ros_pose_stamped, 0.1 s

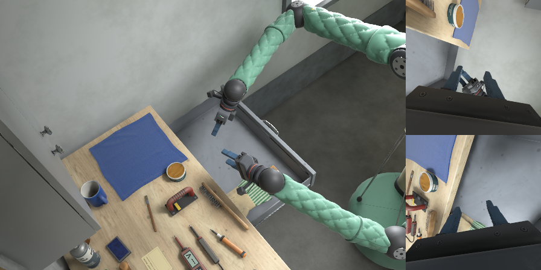R 702 -635 974, 49 -5 -87, -72 -58 -38, 58. L 780 -447 1069, 21 -95 -24, 5 -24 97, 50. Camera 1169 211 2376, -24 -51 -83, -81 58 -12
right_pose: {position: {x: 0.7017, y: -0.6353, z: 0.9741}, orientation: {x: -0.856, y: 0.449, z: -0.238, w: 0.097}}
right_gripper: {position: 0.0582}
left_pose: {position: {x: 0.7803, y: -0.4473, z: 1.0692}, orientation: {x: 0.784, y: 0.084, z: 0.066, w: 0.611}}
left_gripper: {position: 0.0497}

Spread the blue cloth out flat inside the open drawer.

right_pose: {position: {x: 0.7236, y: -0.6375, z: 0.9731}, orientation: {x: -0.861, y: 0.447, z: -0.231, w: 0.077}}
left_pose: {position: {x: 0.7799, y: -0.4479, z: 1.0693}, orientation: {x: 0.784, y: 0.084, z: 0.065, w: 0.611}}
